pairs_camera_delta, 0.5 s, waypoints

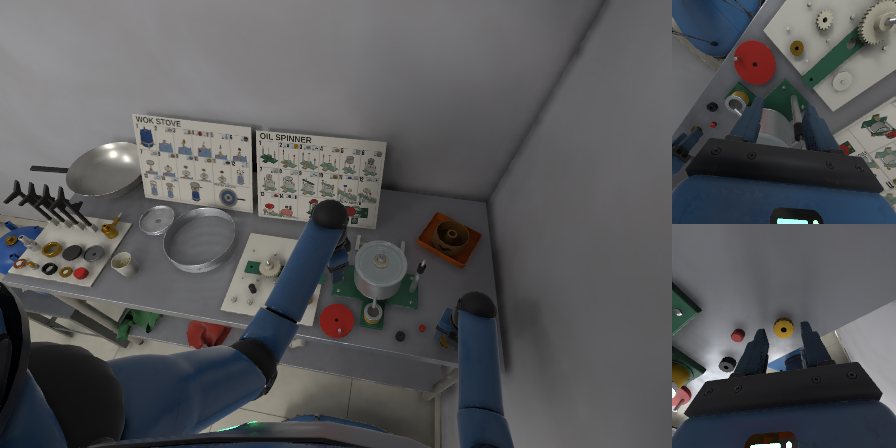R 307 316 903, 0 59 81, 84 44 -32, 46. L -12 116 866, 0 58 81, -43 -73 53, 56. Base. Camera 951, 0 -58 -81

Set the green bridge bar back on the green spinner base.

R: position x=+0 y=+0 z=+0 | L: position x=-143 y=+15 z=+145 rotation rx=-0.3 ry=+20.6 rz=+28.3 | base forward=+0 left=+0 turn_left=+0.0
